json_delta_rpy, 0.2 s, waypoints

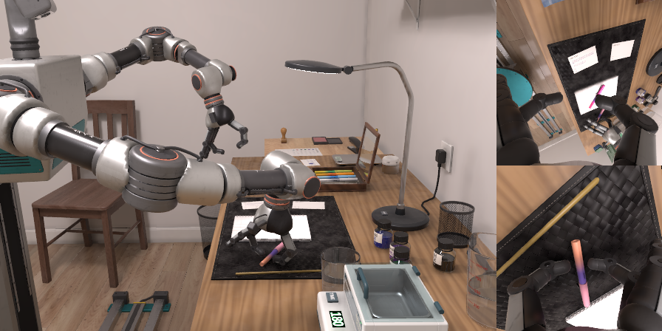R 616 -186 759, -13 10 -99, -79 60 17, 24, tips 0 -21 129, 23 101 130, 0 20 131, -23 101 131. L 546 221 928, 29 -20 -94, 87 -35 35, 45, tips 0 32 129, 23 -103 129, 0 -31 131, -23 -101 131. Base. Camera 515 -1239 1300, 5 96 -28, 100 -6 -3

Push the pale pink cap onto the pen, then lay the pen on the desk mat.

{"right": {"position": {"x": -1.1, "y": -1.3, "z": 16.7}, "grip": 0.27, "thumb": {"thumb_x": 0.0, "thumb_y": -4.8, "thumb_z": -0.1}, "index": {"index_x": 0.0, "index_y": 0.8, "index_z": -0.9}, "middle": {"middle_x": 0.0, "middle_y": 5.1, "middle_z": 0.0}, "ring": {"ring_x": 0.0, "ring_y": 1.5, "ring_z": -1.5}}, "left": {"position": {"x": -0.1, "y": 0.0, "z": 0.0}, "thumb": {"thumb_x": 0.0, "thumb_y": 0.8, "thumb_z": 0.7}, "middle": {"middle_x": 0.0, "middle_y": -0.1, "middle_z": -0.1}, "ring": {"ring_x": 0.0, "ring_y": -2.3, "ring_z": -2.2}}, "base": {"forward": 0.0, "left": -0.2, "turn_left": 0.0}}
